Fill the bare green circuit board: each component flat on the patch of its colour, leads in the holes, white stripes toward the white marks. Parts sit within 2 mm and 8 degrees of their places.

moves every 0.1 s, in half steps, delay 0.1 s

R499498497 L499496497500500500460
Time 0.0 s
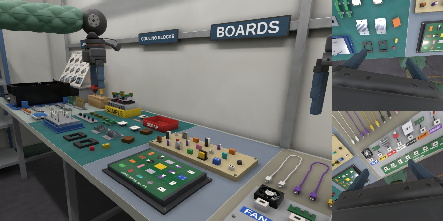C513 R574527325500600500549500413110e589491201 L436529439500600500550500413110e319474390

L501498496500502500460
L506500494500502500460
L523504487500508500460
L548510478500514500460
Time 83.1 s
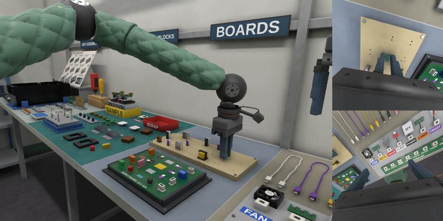C513 R574527325500600500549500413110e589491201 L547579402500600500431500427017e430475415

L498496499500502500483
hold
hold
hold
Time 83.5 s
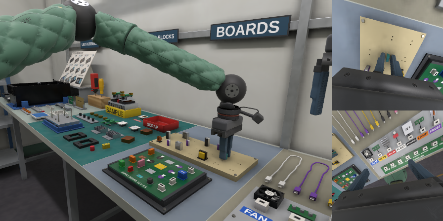C513 R574527325500600500549500413110e589491201 L547580403500600500431500428009e430475415

hold
hold
L499488497
L499478497
L496464494
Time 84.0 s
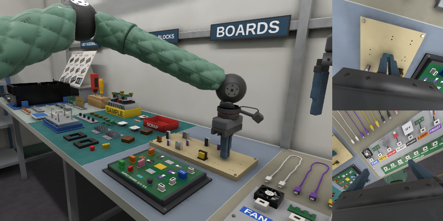C513 R574527325500600500549500413110e589491201 L547579403500600500431500428006e430475415

L486460491
L460470480
L433484467
L406494453e436504514
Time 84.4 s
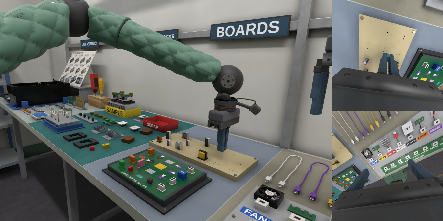C513 R574527325500600500549500413110e589491201 L542573400500600500431500428006e425472415

L390496445e421508515
L380498442e413512515
L380498442e413516513
L382496443e414520511
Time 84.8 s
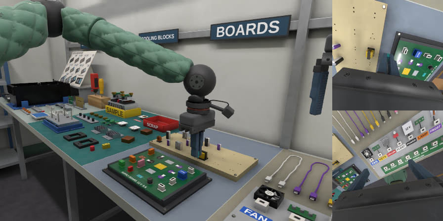C513 R574527325500600500549500413110e589491201 L520573389501600500431501428006e406472418

L380498442e410526509
L382498443e409534507
L386500444e411542506
L404506453e428542505
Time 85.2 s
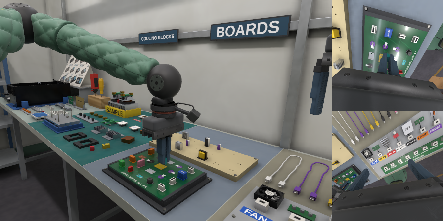C513 R574527325500600500549500413110e589491201 L496573378501600500431500428006e385478419

L429508465e454534503
L460510480
L484508490
L497504497
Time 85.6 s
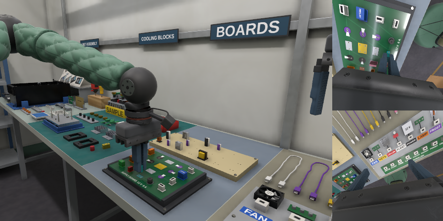C513 R574527325500600500549500413110e589491201 L483575372500600500431500428006e372485420

hold
L499498497
hold
hold
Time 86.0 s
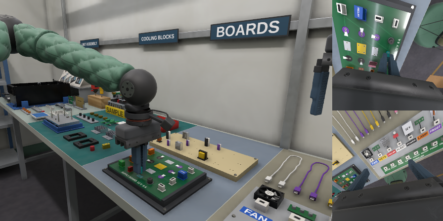C513 R574527325500600500549500413110e589491201 L483576372500600500431500428006e372486420

hold
L499500497
L499504497
L499506497
L499506497
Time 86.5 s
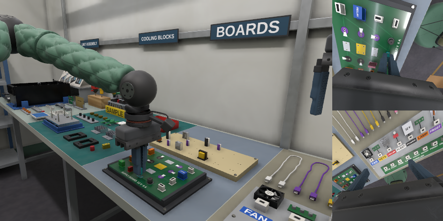C513 R574527325500600500549500413110e589491201 L483577372500600500431500428006e372486420

L499506497
L499504497
hold
hold
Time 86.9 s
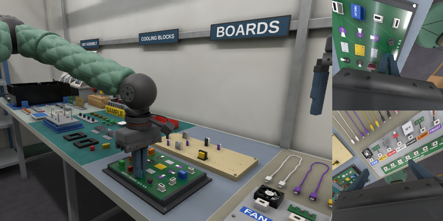C513 R574527325500600500549500413110e589491201 L483578372500600500431500428006e372486420

L499498497500500500510
L499498497500500500508
hold
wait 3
L499492497
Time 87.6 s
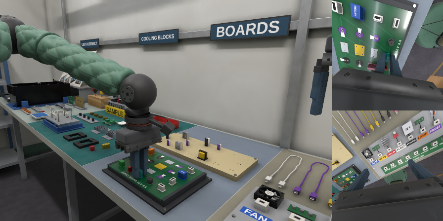C513 R574527325500600500549500413110e589491201 L483578372500600500431500428014e372486420

L499484497
L501474498
L501466498
L502468507
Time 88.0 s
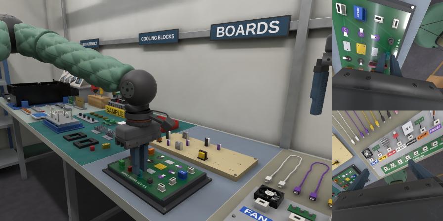C513 R574527325500600500549500413110e589491201 L483575372500600500431500428014e372485420

L504480518
L515492543500500500509
L525498574e507510504
L534498598e511510506
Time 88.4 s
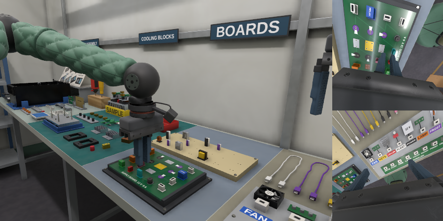C513 R574527325500600500549500413110e589491201 L485572378500600499431500428022e370485419

L538496610e517504506
L541496615e526496505
L541496615e534494505
L540496617e540492505
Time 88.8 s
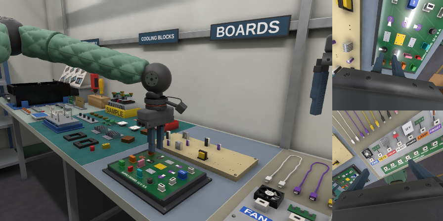C513 R574527325500600500549500413110e589491201 L493572401500600499431499428023e371487420

L540498613e547490505
L536500599
L529502575
L516502546
